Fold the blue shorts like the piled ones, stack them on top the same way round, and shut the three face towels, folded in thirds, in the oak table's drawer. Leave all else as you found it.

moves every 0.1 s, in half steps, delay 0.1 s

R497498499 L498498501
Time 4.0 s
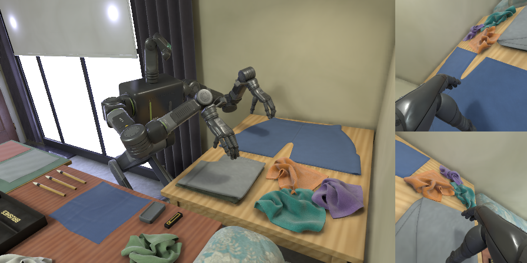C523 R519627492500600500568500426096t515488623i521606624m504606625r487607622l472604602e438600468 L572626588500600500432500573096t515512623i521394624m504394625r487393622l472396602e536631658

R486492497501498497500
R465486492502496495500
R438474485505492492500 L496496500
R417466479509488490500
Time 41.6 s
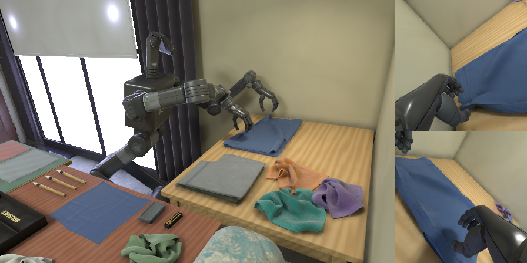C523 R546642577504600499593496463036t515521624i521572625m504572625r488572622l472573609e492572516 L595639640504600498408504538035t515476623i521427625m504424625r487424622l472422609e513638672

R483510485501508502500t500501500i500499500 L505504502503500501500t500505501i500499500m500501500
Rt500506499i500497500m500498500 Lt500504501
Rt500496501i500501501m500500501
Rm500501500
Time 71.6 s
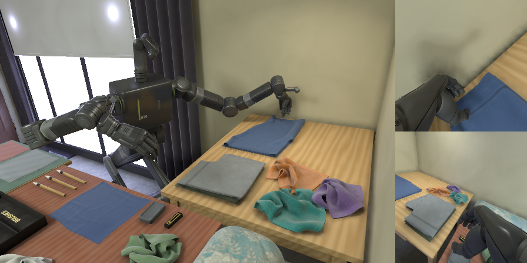C523 R450605455527590533591486462045t515517624i521577625m504577625r487577622l472579609e346593476 L618644631497600497439496421037t515479625i521428626m504428625r487427621l472425609e537629636

hold
hold
hold
R498498501 L498498501
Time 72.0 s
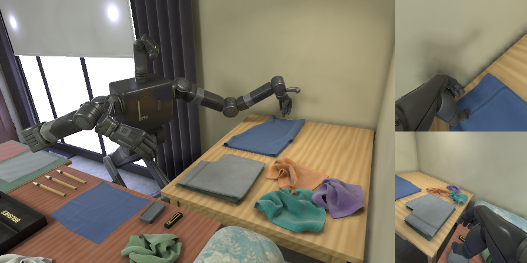C523 R449605455528590533591486462045t515517624i521577625m504577625r487577622l472579609e346593475 L618644631498600497439497421037t515479625i521428626m504428625r487427621l472425609e537630636

L499504503500498500500i500499500m500499500l500499500
L501512504t500502500i500498500m500498500r500498500l500498500
L503522507500496500500
L503528507500496500500i500498500m500498500
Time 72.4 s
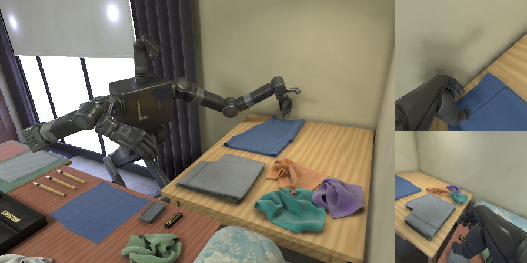C523 R449605455528590533591486462045t515517624i521577625m504577625r487577622l472579609e347593475 L619646632498600497440497420039t515480625i521426626m504426625r487426621l472424609e537631636

L500532506500496500500r500499500l500499500
L499532503500496500500
L498526501
L498518501
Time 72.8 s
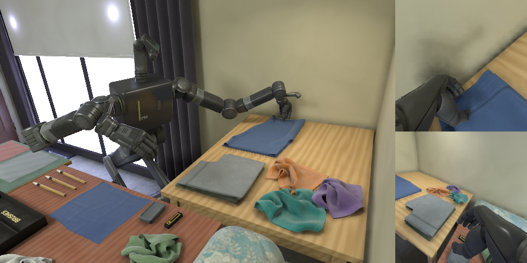C523 R450605455528590533591486462045t515517624i521577625m504577625r487577622l472579609e347593475 L619653633498600497442496419041t515481625i521425626m504425625r487424621l472423609e535633635

L498510501
hold
L498504501
Lt501501500
hold
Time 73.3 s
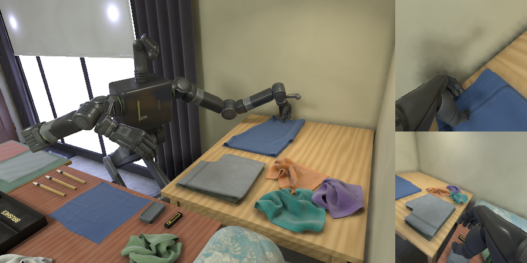C523 R449605455528590533591486462045t515517624i521577625m504577625r487577622l472579609e347593475 L619654633498600497442496418041t515481625i521425626m504425625r487424621l472423609e535634635

Lt501497500i500503500m500501500r500505500l500505500
L497504499t501491499i500506499m500502500r500507500l500506500e496498506
L497504497t502480496i500511498m500505499e495498504
L495504498t503469491i499516496m500508498l500503500
L495504498t504464486i499518495m500511497r500503500l500503500
